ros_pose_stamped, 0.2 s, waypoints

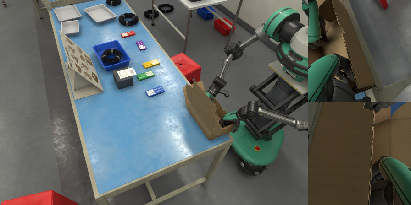R 618 -68 767, 55 -28 -79, 49 87 3, 0, tips 13 41 124, 17 53 124, 3 52 125, -12 50 121, -27 50 109. L 517 124 782, 10 31 -95, -24 93 28, 39, tips 16 -23 124, 21 -76 125, 4 -78 125, -13 -80 121, -27 -77 109. Base. Camera 1191 567 1794, -26 -59 -76, -92 39 1
right_pose: {position: {x: 0.6180, y: -0.0676, z: 0.7667}, orientation: {x: 0.243, y: 0.914, z: -0.069, w: 0.317}}
right_gripper: {position: 0.0000}
right_thumb: {thumb_x: 0.0133, thumb_y: 0.0410, thumb_z: 0.1242}
right_index: {index_x: 0.0170, index_y: 0.0532, index_z: 0.1244}
right_middle: {middle_x: 0.0030, middle_y: 0.0516, middle_z: 0.1252}
right_ring: {ring_x: -0.0123, ring_y: 0.0502, ring_z: 0.1208}
right_little: {little_x: -0.0274, little_y: 0.0496, little_z: 0.1086}
left_pose: {position: {x: 0.5175, y: 0.1235, z: 0.7819}, orientation: {x: -0.110, y: 0.980, z: 0.152, w: 0.066}}
left_gripper: {position: 0.0389}
left_thumb: {thumb_x: 0.0156, thumb_y: -0.0232, thumb_z: 0.1239}
left_index: {index_x: 0.0206, index_y: -0.0759, index_z: 0.1252}
left_middle: {middle_x: 0.0044, middle_y: -0.0783, middle_z: 0.1255}
left_ring: {ring_x: -0.0127, ring_y: -0.0797, ring_z: 0.1213}
left_little: {little_x: -0.0270, little_y: -0.0765, little_z: 0.1092}
base: {forward: 0.0000, left: 0.0000, turn_left: 0.000}

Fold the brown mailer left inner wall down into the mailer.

right_pose: {position: {x: 0.6161, y: -0.0674, z: 0.7488}, orientation: {x: 0.240, y: 0.918, z: -0.077, w: 0.306}}
right_thumb: {thumb_x: 0.0207, thumb_y: 0.0771, thumb_z: 0.1043}
right_index: {index_x: 0.0198, index_y: 0.0351, index_z: 0.1162}
right_middle: {middle_x: 0.0045, middle_y: 0.0422, middle_z: 0.1202}
right_ring: {ring_x: -0.0119, ring_y: 0.0474, ring_z: 0.1195}
right_little: {little_x: -0.0270, little_y: 0.0490, little_z: 0.1084}
left_pose: {position: {x: 0.5584, y: 0.1252, z: 0.7819}, orientation: {x: 0.005, y: 0.991, z: 0.124, w: 0.043}}
left_gripper: {position: 0.0297}
left_thumb: {thumb_x: 0.0156, thumb_y: -0.0278, thumb_z: 0.1230}
left_index: {index_x: 0.0206, index_y: -0.0719, index_z: 0.1243}
left_middle: {middle_x: 0.0044, middle_y: -0.0733, middle_z: 0.1244}
left_ring: {ring_x: -0.0127, ring_y: -0.0785, ring_z: 0.1213}
left_little: {little_x: -0.0270, little_y: -0.0714, little_z: 0.1092}
base: {forward: -0.0001, left: 0.0001, turn_left: 0.000}
